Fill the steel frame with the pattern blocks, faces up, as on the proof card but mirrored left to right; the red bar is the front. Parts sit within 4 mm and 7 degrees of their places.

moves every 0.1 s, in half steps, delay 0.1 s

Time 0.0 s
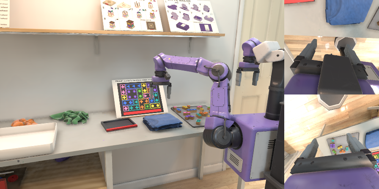C513 R650556542499600500402499482094e722538518 L526577542500600500598500518094e592532490

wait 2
L500496500
Re504498505 L500494500e500494500
L500488500e500488500
L500484500e500484500
R500502500e509490512 L500480500e500480500
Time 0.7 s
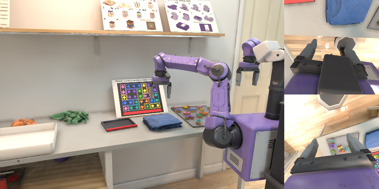C513 R650556542499600500402499482094e723537519 L526576542500600500598500518094e592531490

Re511488511 L500478500e500476500
Re512486515 L500474500e500472500
Re512484515 L500470500e500468500
Re513482516 L500464500e500464500
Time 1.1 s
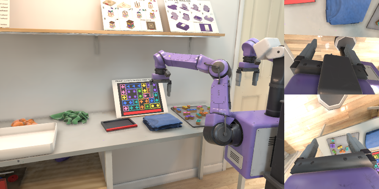C513 R650556542499600500402499482094e724535521 L526572542500600500598500518094e591527490

Re514480518 L500460500e500460500
Re514478520 L500458500e503458501
Re514476520 L500454500e503454501
Re516474519 L500452500e503452501
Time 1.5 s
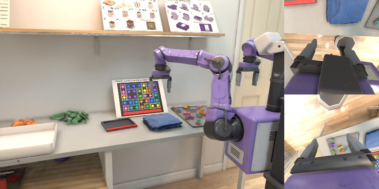C513 R650556542499600500402500482094e726532524 L526566542500600500598500518094e592521490

Re516472519 L500448500e500448500
Re514470520 L502446499e500446500
Re514470520 L500444500e500444500
Re514470520 L500442500e500442500
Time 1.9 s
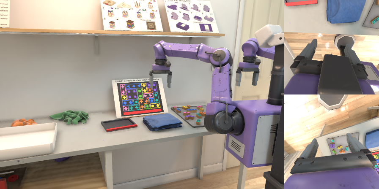C513 R650556542499600500402499482094e729527527 L526558542500600500598500518094e592513490

Re514468520 L500440500e499442498
Re514468518 L500438500e499440498
Re512468519 L500436500e499440498
Re511466517 L500434500e499440498
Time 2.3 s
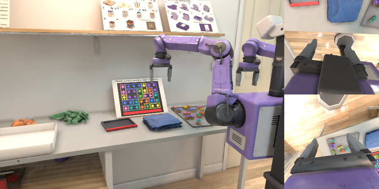C513 R650556542499600500402499482094e731522530 L526549542500600500598500518094e591503490

Re511466517 L499434498e499440498
Re510466515 L499434498e499440498
Re508466516 L499436498e499440498
Re508466516 L500438500e499440498
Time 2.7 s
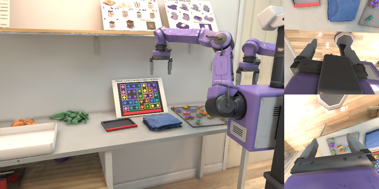C513 R650556542499600500402499482094e732517533 L526538542500600500598500518094e591494490

Re508466514 L500440500e500440500
Re508466514 L500442500e500440500
Re506466515 L500442500e500442500
Re505466513 L500442500e500442500
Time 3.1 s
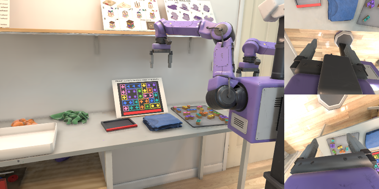C513 R650556542499600500402499482094e733511535 L526529542500600500598500518094e591485490

Re505466513 L500442500e500442500
Re505466513 L500444500e500442500
Re503466514 L500444500e502442499
Re503466514 L502446499e503442501
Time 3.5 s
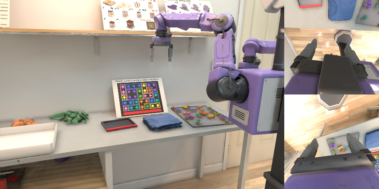C513 R650556542500600500402500482094e734506537 L526520542500600500598500518094e591476490

Re503466512 L502446499e503442501
Re503466512 L500450500e503444503
Re501466513 L500452500e503444503
Re500470511 L500456500e503450503
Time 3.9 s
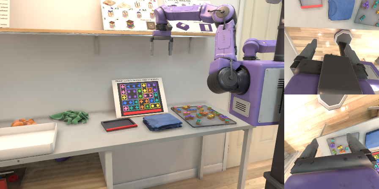C513 R650556542499600500402500482094e734502539 L526513542500600500598500518094e591469490

R500498500e499472509 L500458500e503456501
Re500476506 L500462500e500462500
Re500480506 L500466500e500466500
Re500482506 L500470500e500470500
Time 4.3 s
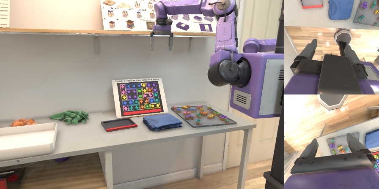C513 R650556542499600500402499482094e734497540 L526506542500600500598500518094e592461490

L500474500e500474500
L500478500e500478500
L500482500e500482500
L500486500
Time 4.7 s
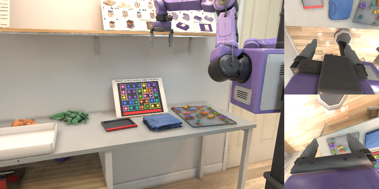C513 R650556542499600500402499482094e734495541 L526502542500600500598500518094e592457490

hold
hold
R500498500
L500498500
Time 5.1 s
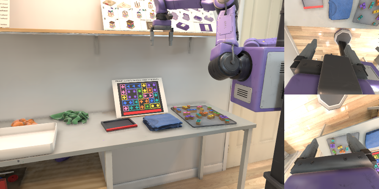C513 R650556542499600500402499482094e734494541 L526500542500600500598500518094e592456490

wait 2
B500500501
B500500505
B500500511
B500500519
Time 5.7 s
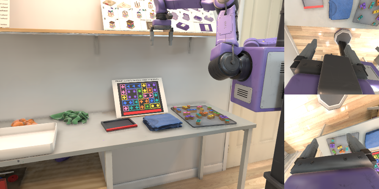C513 R649556542499600500402499481094e733494542 L525500541500600500598500520094e591456490

B500500526
L497500497 B500500532
B500500538
B500500545
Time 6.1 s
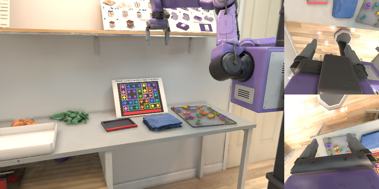C513 R641556542499600500404499473094e725494549 L518500530500600500596500528094e588456485

B500500552
R497500499 B500500557
L499500496 B500500562
B500500567
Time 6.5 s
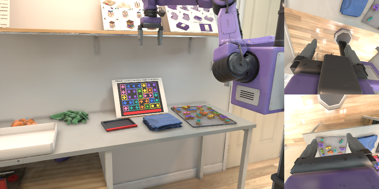C513 R627556540499600500409499458094e709494560 L508500509500600500591500542094e584456475

B500500572
B500500576
B500500580
B500500583
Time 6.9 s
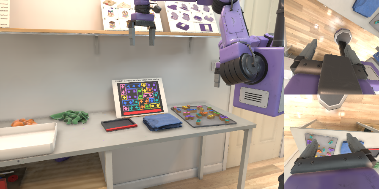C513 R609556534499600500420499440094e685494571 L499500478500600500580500560094e580456462

B500500586
B500500589
L501498497 B500500591
B500500592
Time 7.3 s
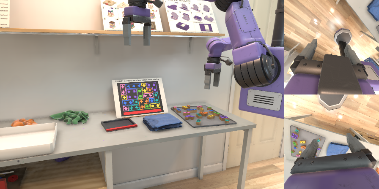C513 R590556522500600500437499423094e655494576 L497500442500600500563500578094e580456445

B500500592
B500500593
B500500592
B500500592
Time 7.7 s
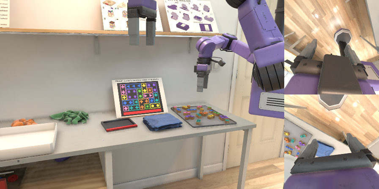C513 R574556505500600500459499409094e622494574 L504500403500600500541500591094e584456428

B500500590
B500500588
B500500585
B500500583
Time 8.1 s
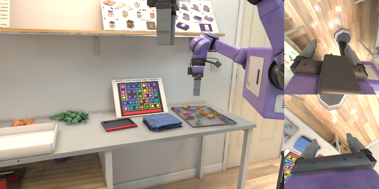C513 R563556486500600500482500402094e593494565 L521500370500600500517500599094e592456413

B500500579
B500500575
B500500570
L499500503 B500500566
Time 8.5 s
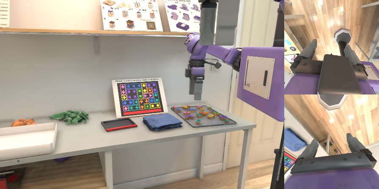C513 R558556467500600500504500400094e571494551 L541500345500600500496500600094e601456403

B500500561
B500500555
B500500549
B500500543
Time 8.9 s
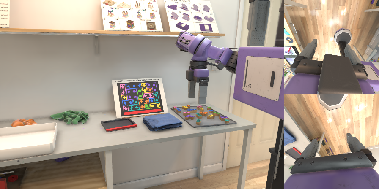C513 R557556453500600500519500402094e556494537 L559500330500600500480500598094e609456396

B500500537
B500500530
L499500503 B500500523
R501500502 B500500516
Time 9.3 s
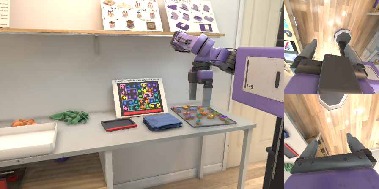C513 R557556445500600500528500404094e549494529 L570500322500600500471500596094e615456393

R500500504 L497500503 B500500509
B501500502
B505500493
B512500483
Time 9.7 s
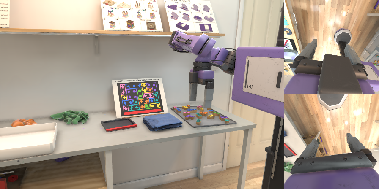C513 R557556444500600499529500404094e547494528 L571500322500600500470500595094e615456392

R497500499 L496500500 B519500472
R494502500 B526499463
L489502500 B532499453
L493500503 B538498446
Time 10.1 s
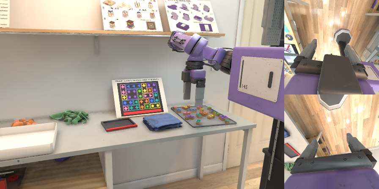C513 R547556450500600500520500402094e546494535 L550500327500600500480500598094e600456393

L495500504 B543498439
R499500503 B548497432
L497500503 B553496426
L495500504 B556496420
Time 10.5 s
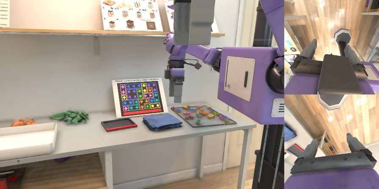C513 R531556465500600500501500400094e545494548 L510500343500600500498500600094e571456399

B559496418
B561495415
B563495412
R501500504 B563495411
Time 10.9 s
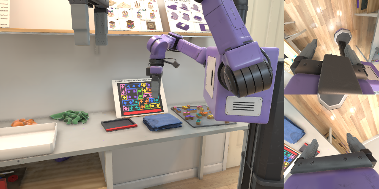C513 R513556488500600500477500403094e547494565 L463500374500600500522500598094e537456414

B563495413
B561495413
B560495417
B557495421
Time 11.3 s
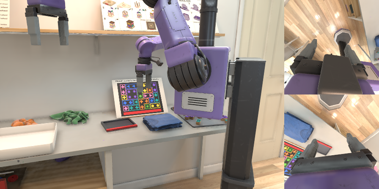C513 R501556515500600500455500411094e553494581 L425500417500600500545500589094e507456437

B554496426
B549496431
B545497438
B540497445
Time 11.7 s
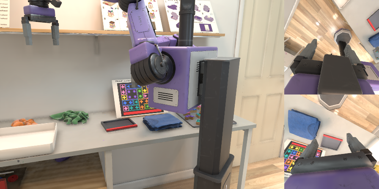C513 R496556539500600500438499422094e561494593 L403500458500600500562500579094e486456461

R503498497 L505498496 B534498455
B527498462
B521498472
L503498492 B514499480
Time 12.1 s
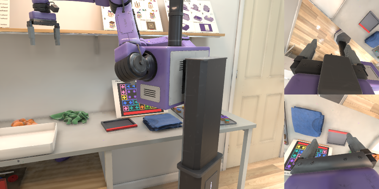C513 R496556553500600500429499429094e566494600 L394500483500600500570500571094e477456477

R500498496 B507499491
L501498491
hold
hold
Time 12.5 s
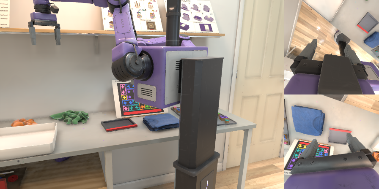C513 R495556554499600500428499430094e565494601 L393500485500600500571500570094e476456479

hold
hold
hold
hold
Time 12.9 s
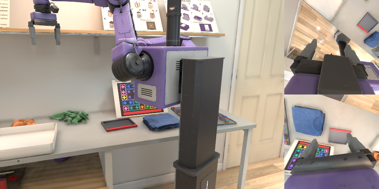C513 R496556554499600500428499431094e566494600 L393500486500600500572500570094e476456479

hold
R509504507500504500466 B500500500
R519512520500510500500
R534522542500518500500
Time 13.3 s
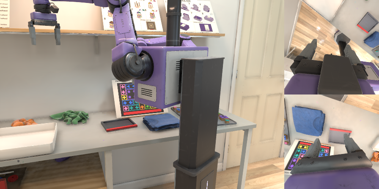C513 R497557555499600500427500432060e567495601 L393500485500600500572500570094e476456479

R548532561500526500500
R565542577499534498500
R577548590499540498500
R584554598499544498500
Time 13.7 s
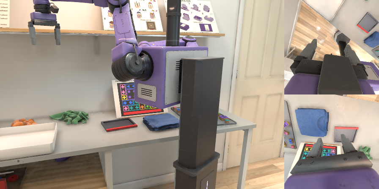C513 R505562565500600499417499444060e581499603 L393500485500600500572500570094e476456479

R587556601502546499500
R586556603502548499500
R588556603502548499500
R586556603502548499500
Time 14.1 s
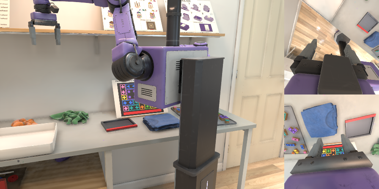C513 R519571581499600499406499467060e601508600 L393500485500600500572500570094e476456479

R588558603501548497500
R586558603501548497500
R586558603501548497500
R586558603502548499500
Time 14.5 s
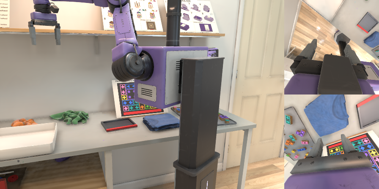C513 R532580597499600499400499492060e616517593 L393500485500600500572500570094e476456479

R586558602502548499500
R586558602502548499500
R585558600501548497500
R583558601501548497500
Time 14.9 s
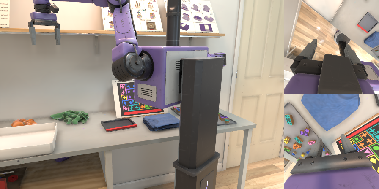C513 R545589612499600500401499517060e625524586 L393500485500600500572500570094e476456479

R583558601501548497500
R583556601502548499500
R582556599500548500500
R581556597502548499500
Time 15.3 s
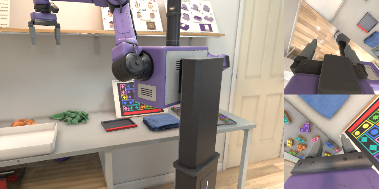C513 R558598627500600499409500542060e628527583 L393500485500600500572500570094e476456479

R579556596502548499500
R578558594502548499500
R576556595502548499500
R576556593502548499500
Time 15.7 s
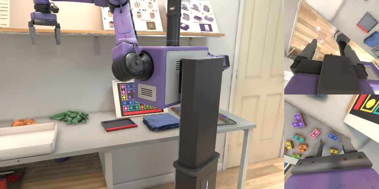C513 R571607641500600499423501563060e626526584 L393500485500600500572500570094e476456479

R575554591502548499500
R571552586502546499500
R564548580503544501500
R553542569503538501500
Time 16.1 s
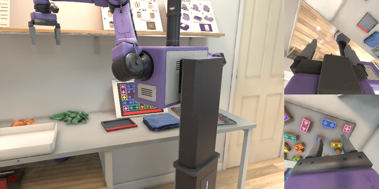C513 R582616654500600499441501581060e620523590 L393500485500600500572500570094e476456479

R544536558503532501500
R532528543502524499500e459502523
R523520530502518499500
R512512519
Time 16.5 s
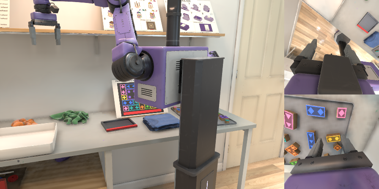C513 R588621662500600499454501589060e614522595 L393500486500600500572500570094e476456479

R506506510502506499500
hold
hold
hold
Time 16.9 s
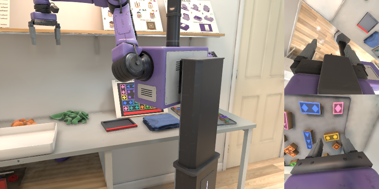C513 R589622663500600500456500590060e613523596 L393500485500600500572500570094e476456479

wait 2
R500518500
R502532499
R502538499
R500530500
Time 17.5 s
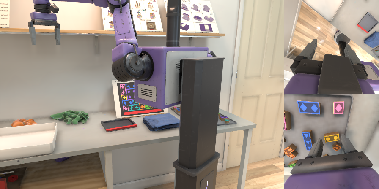C513 R589625663500600500456500590060e611523597 L393500485500600500572500570094e476456479

hold
hold
hold
R500500500
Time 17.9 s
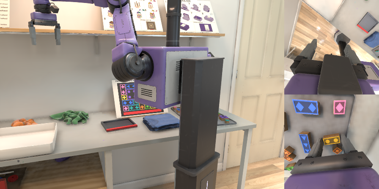C513 R589627663500600500456500590060e609524597 L393500485500600500572500570094e476456479

hold
hold
R500500500500500500493
hold
hold
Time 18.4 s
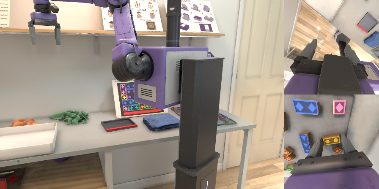C513 R589627663500600500456500590053e609524597 L393500486500600500572500570094e476456479

R500500500500500500493
hold
hold
R500496500
R500482500500500500493
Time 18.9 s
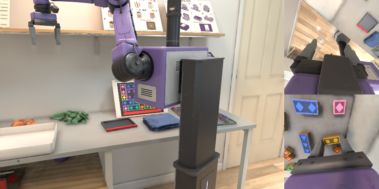C513 R589627663500600500456500590051e609524597 L393500485500600500572500570094e476456479

R499464498501502502504
R491442488501504502500
R481426473500510500500
R460420449498518501500
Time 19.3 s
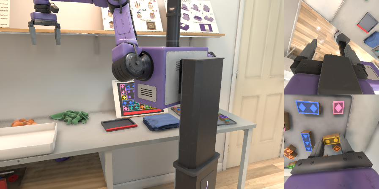C513 R589622663500600500457499590050e615523594 L393500486500600500572500570094e476456479

R441424427498526501500
R422438406498532501500
R409454394499536498500
R400472389499538498500
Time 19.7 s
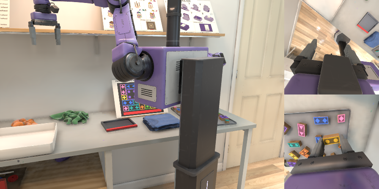C513 R580611652499600500469500595050e625526586 L393500485500600500572500570094e476456479

R397484386500540500500
R395492387500540500500
R393496388498538501500
R391498388498538501500
